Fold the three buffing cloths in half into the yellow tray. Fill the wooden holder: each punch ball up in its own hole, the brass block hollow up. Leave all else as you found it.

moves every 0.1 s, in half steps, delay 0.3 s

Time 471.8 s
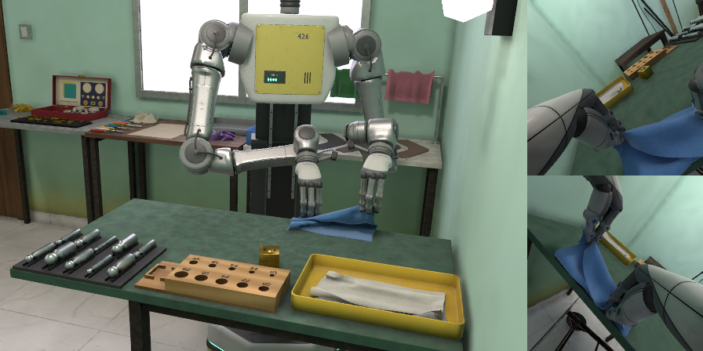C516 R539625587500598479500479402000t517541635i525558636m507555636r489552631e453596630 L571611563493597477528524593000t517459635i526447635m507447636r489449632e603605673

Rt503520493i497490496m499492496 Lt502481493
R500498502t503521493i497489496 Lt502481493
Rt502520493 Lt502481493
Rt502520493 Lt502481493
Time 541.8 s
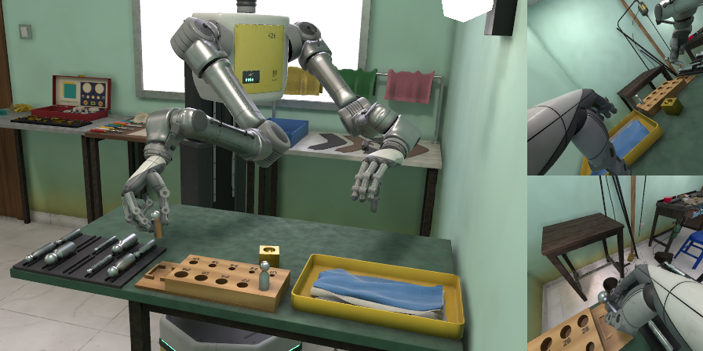C516 R448601502544578456414523455015t516535634i525565636m505566635r489547560e505577596 L563594527475587458544549575093t510504633i525394636m506394636r489393632e578566653

R555502465469482490500t501534485
R559502466469482490500t501534485
R561502466469484490500t501534485
R565502467469484490500t501534485e483522524
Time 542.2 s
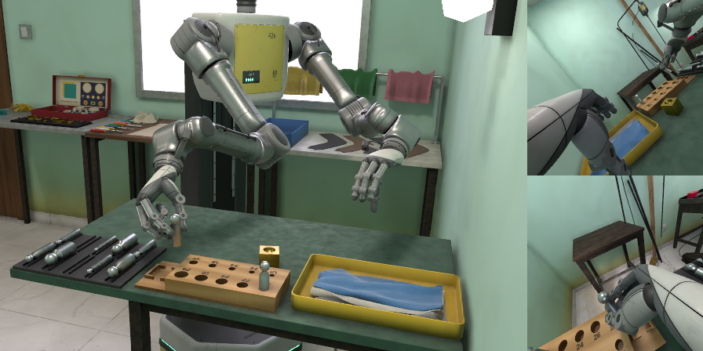C516 R459601494555565448422518440015t516535634i525565636m505566635r489547560e505580602 L563594527475587458544549575093t510504633i525394636m506394636r489393632e578566653

R569504467471484490500t501534485e466536528
R569504471475486490500t501534485e454542528
R566508475479488493500t500534485e448542523
R561510480481490493500t500533485e451534517
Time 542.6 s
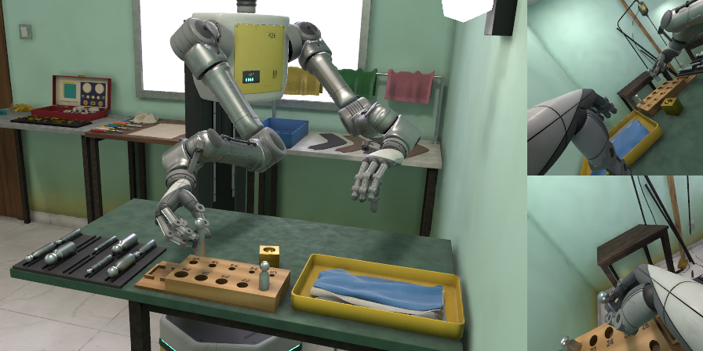C516 R471601487564551443430510430015t516535634i525565636m505566635r489547560e503584607 L563594527475587458544549575093t510504633i525394636m506394636r489393632e578566653

R553514483485490494500t500534485m501485493e458528510
R544518488488494496500t500533485e463522505
R534522491492496497500t500533485e467518501
R523522495t500533485e472512500
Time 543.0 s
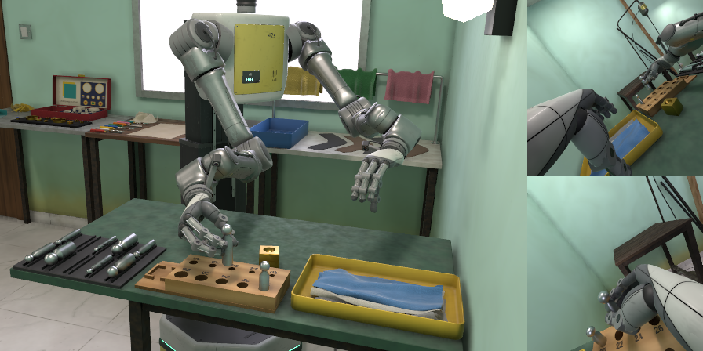C516 R487602480573538443438501422015t516535634i525565636m505566635r489547560e494592612 L563594527475587458544549575093t510504633i525394636m506394636r489393632e577566653

R510522499t500534485e476510499
R504514503t500534486e484506500
R499508504t500533486e492504497
Rt500534485e499500496
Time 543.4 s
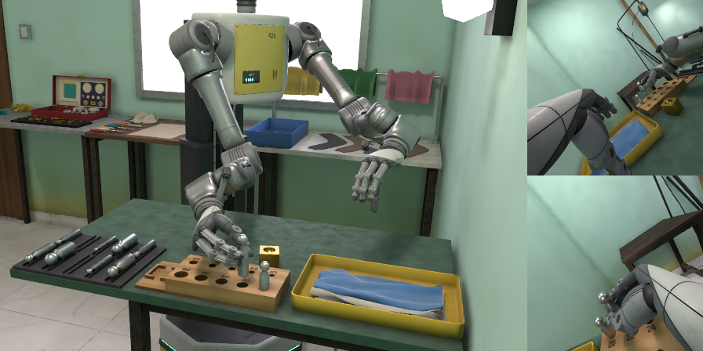C516 R493607478575534443440499420015t516534634i526565636m508566635r489547560e488595613 L563594527475587458544549575093t510504633i525394636m506394636r489393632e578566653

R500496502t500534485
Rt500534486
Rt500534486
Rt500534485
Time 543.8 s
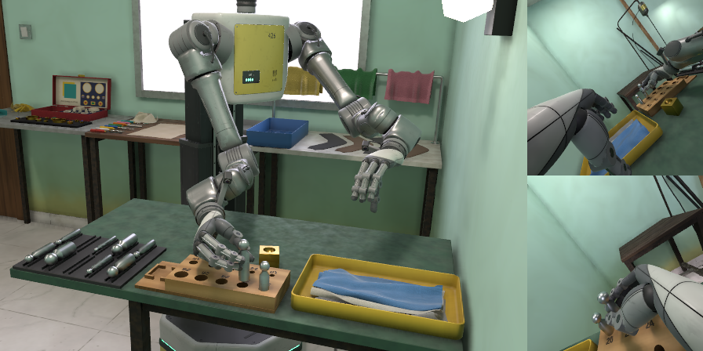C516 R493609478575534443440499420015t516534634i526565636m508566635r489547560e485597614 L563594527475587458544549575093t510504633i525394636m506394636r489393632e578567653

R498498502500500502500t500534485
R498498500501500504500t500534485e495500491
R498500500503500506500t500534486e491500491
R498502500503500506500t500534486e489502490
R498502502t500534486e489502492
R498504502t500534486e487504494
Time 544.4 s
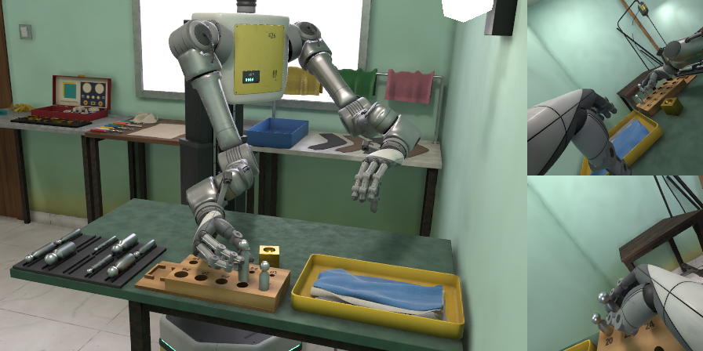C516 R493609477574535443440499420015t516534634i526565636m508566635r489547560e485597613 L563594527475587458544549575093t510504633i525394636m506394636r489393632e578566653

R500504502500500500500t500534485e486504496
R500504502t500534485e486504496
R499504504t500534485e486504498
R499506504t500534486e486504498
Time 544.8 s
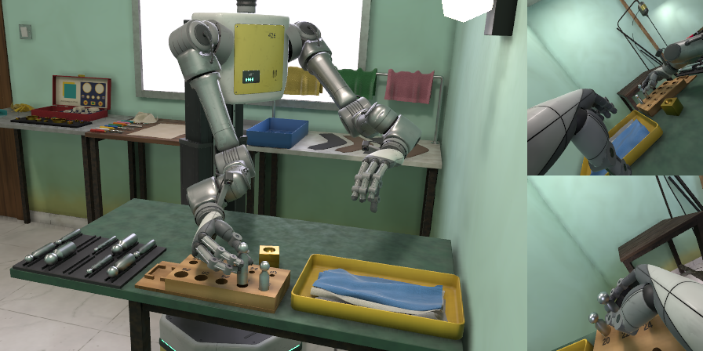C516 R493610477573538444440498420015t516534634i526565636m508566635r489547560e482598613 L563594527475587458544549575093t510504633i525394636m506394636r489393632e577566653

R499506504t500534486e486504498
R500504502t500534486e486504496
R500504502t500534485e486504496
R497504504t500534485e488504496
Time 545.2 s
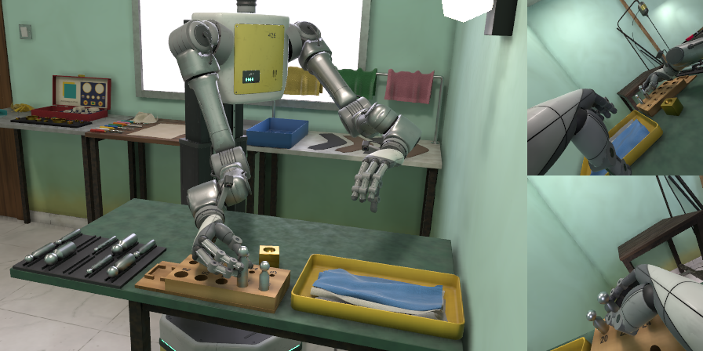C516 R493612477573539444440498420015t516534634i526565636m508566635r489547560e479599613 L563594527475587458544549575093t510504633i525394636m506394636r489393632e577566653

R499502504t500534486i497482493e494502497
Rt500534486
Rt500534486
Rt500534485
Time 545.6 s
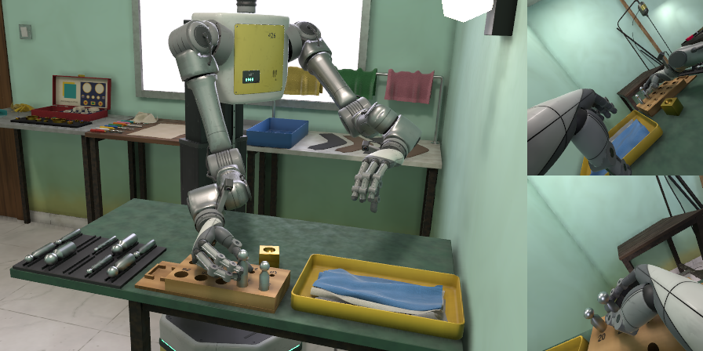C516 R493614477573539444440498420015t516534634i526565636m508566635r489547560e476600613 L563594527475587458544549575093t510504633i525394636m506394636r489393632e577566653

Rt500526490i497486495m498489495
Rt500509498i499495499m499496499
Rt500499500i500501500m501500500
Rm501501500
Ri500501500
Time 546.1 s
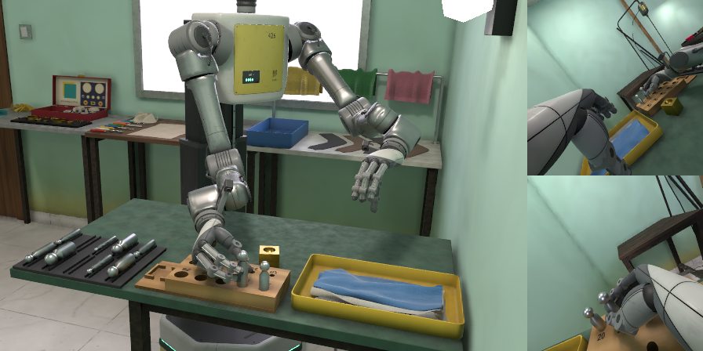C516 R493614477573539444440498420015t516534634i526565636m507566635r489547560e476600613 L563594527475587458544549575093t510504633i525394636m506394636r489393632e578566653

Rt500500499i500501500m500501500
Rt500498500i500503500m500503500
Rt499494500i500508500m500507500r500498503
Rt499493500i500509499m499508499r500497507
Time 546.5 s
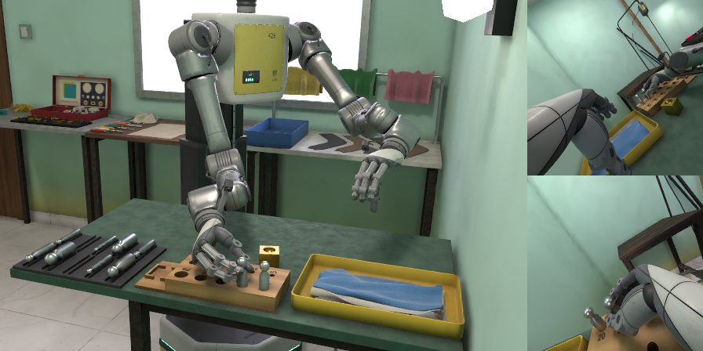C516 R493614477573538444440498420019t516532634i526566636m508568635r489547560e476600613 L563594527475587457544549575093t510504633i525394636m506394636r489393632e578566653

Rt499495500i500506500m499504500r500497507
Rt500499500r500498507
Rr500500505
Rr500500503
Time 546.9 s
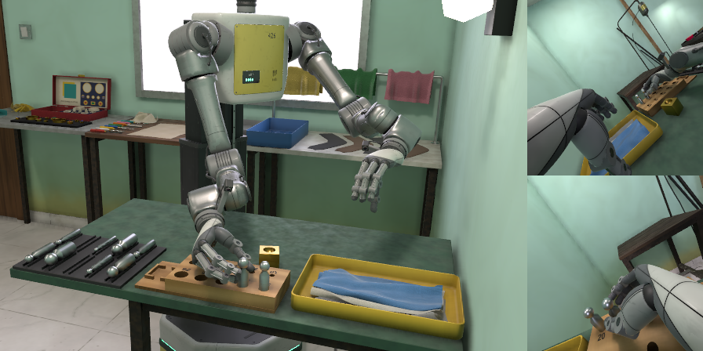C516 R493614477573538444440498420032t515526634i526574635m507575635r489544565e476600613 L563594527475587458544549575093t510504633i525394636m506394636r489393632e578566653

Rr500500502
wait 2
R491492509t500499500i499502500m500502500e488504502
R481484518502502500500e472510510
R468476528504502501500e461514517
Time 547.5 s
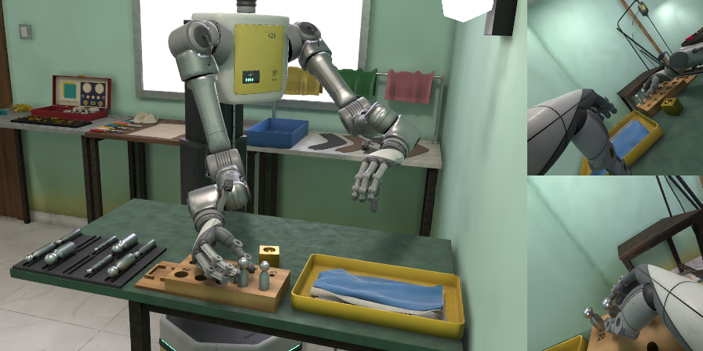C516 R493614477573538444440498420033t515526634i526575636m507575635r489543571e476600613 L563594527475587457544549575093t510504633i525394636m506394636r489393632e577566653

R461470531504502501500t500499500e457516518
R449468529510506503500e452514513
R442470526517510506500e461508503
R443472520523514507500e487500490
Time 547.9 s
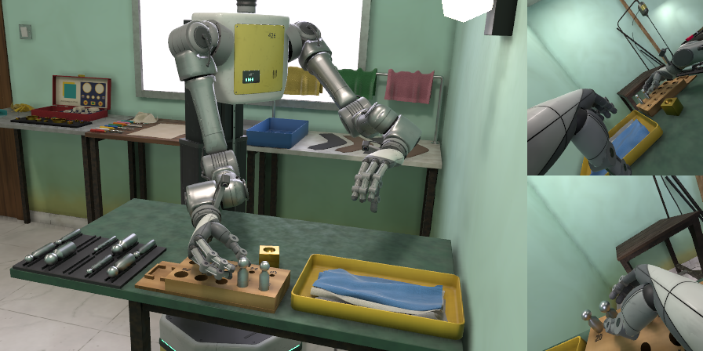C516 R490612480573540444439499421035t514525634i525577636m507577635r489543571e471602616 L563594527475587458544549575093t510504633i525394636m506394636r489393632e577566653

R451474517527516510500e511494479
R460476515529518510500e523488469
R466478511531520510500e526484461
R470482510531520510500
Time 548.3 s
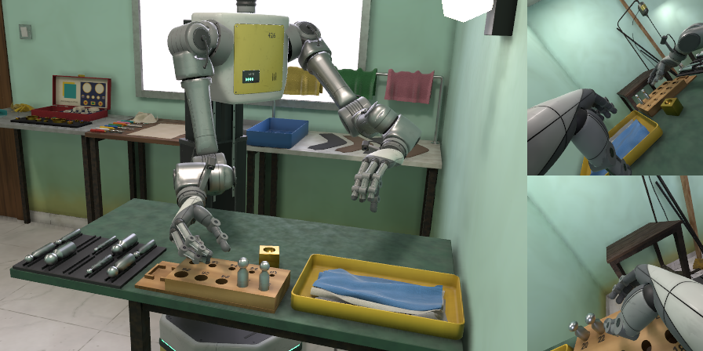C516 R478607485567548444434506425036t514525634i525577636m507577635r489543571e464604618 L562594527475587457544549575093t510504633i525394636m506394636r489393632e577566653

R475484509531518510500
R477486507533518511500
R477488507533518511500
R479488507533520513500
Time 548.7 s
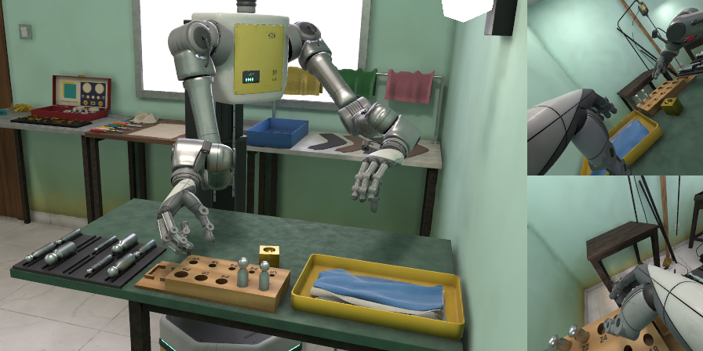C516 R471604487558562446425514436036t514525634i525577636m507577635r489543571e468602612 L563594527475587457544549575093t510504633i525394636m506394636r489393632e578566653

R479488507531520512500
R479488505531518510500
R477490505531518510500
R475492507533518511500
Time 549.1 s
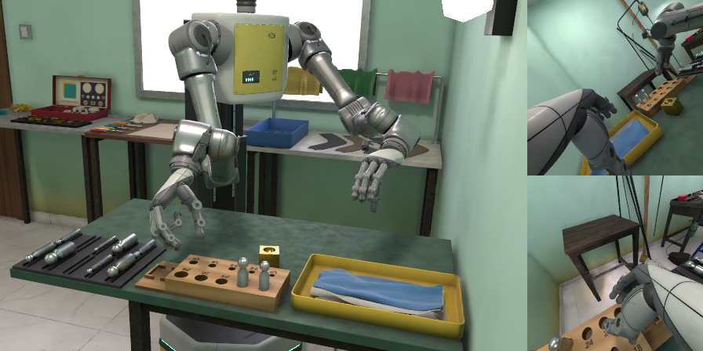C516 R465602489545578456415522452036t514525634i525577636m507577635r489543571e473597602 L563594527475587457544549575093t510504633i525394636m506394636r489393632e577566653

R473494508533518511500
R471494508531520510500
R471494508531520510500e508462447
R473496508533518511500e507460449
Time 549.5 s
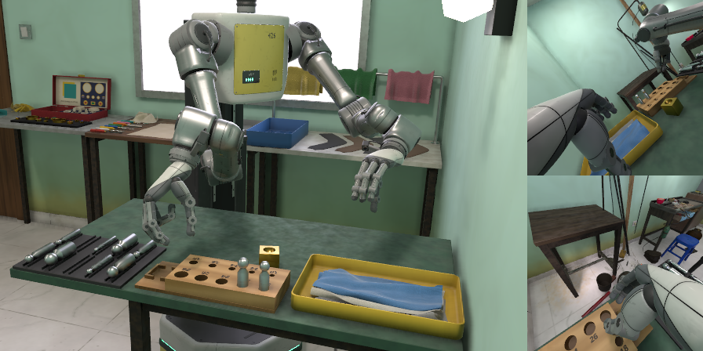C516 R460601490535587466409524467036t514525634i525577636m507577635r489543571e475592592 L563594527475587457544549575093t510504633i525394636m506394636r489393632e578566653

R473498506531518510500e511456449
R473500504531518510500e515454452
R475500507531518510500e517450452
R473500506531518510500e511450451
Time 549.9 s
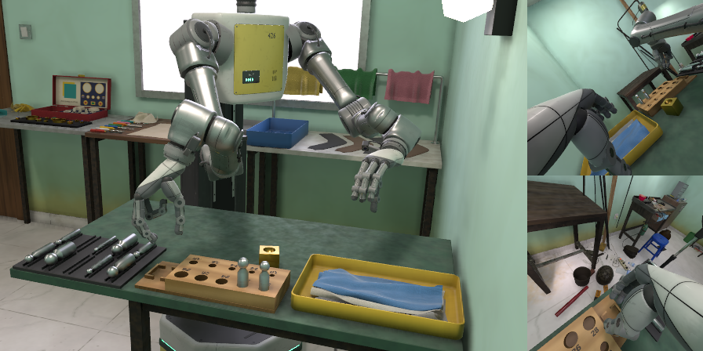C516 R453601492524596484403522488036t514525634i525577636m507577635r489543571e476585582 L563594527475587457544549575093t510504633i525394636m506394636r489393632e578567653

R473502508531520510500e505450452
R469504508529520510500e498452453
R466506509529518510500e492452454
R462508511527516510500e486456458
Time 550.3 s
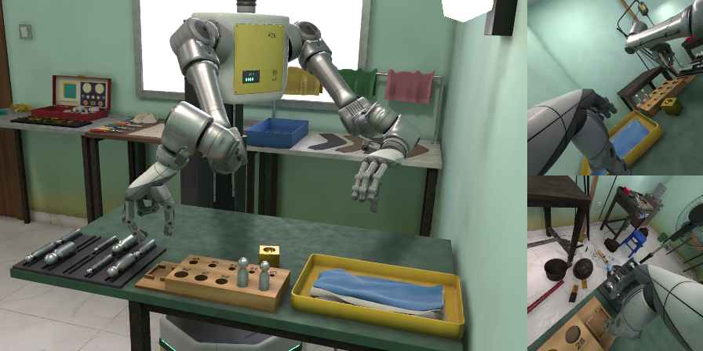C516 R447602494516599503401516505036t514525634i525577636m507577635r489543571e478576573 L563594527475587457544549575093t510504633i525394636m506394636r489393632e578566653

R458512512525514508500e479458463
R452520513519512507500e478468471
R449532517513510506500e477478479
R457540516510506503500e480488485
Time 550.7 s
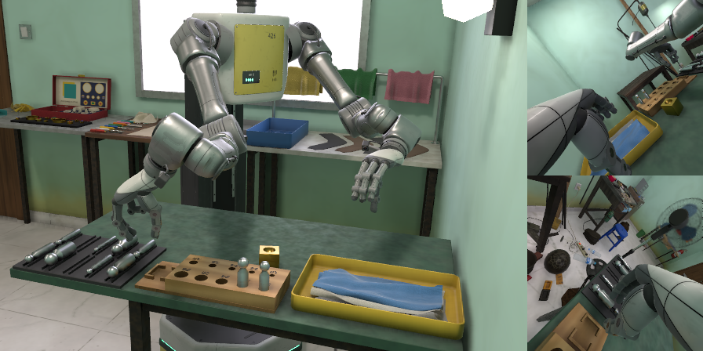C516 R440604496512597522402507521036t514525634i525577636m507577635r489543571e477567564 L563594527475587457544549575093t510504633i525394636m506394636r489393632e578567653

R470544512e479496491
R485546508502502502500e480502495
R495542505
R499538504
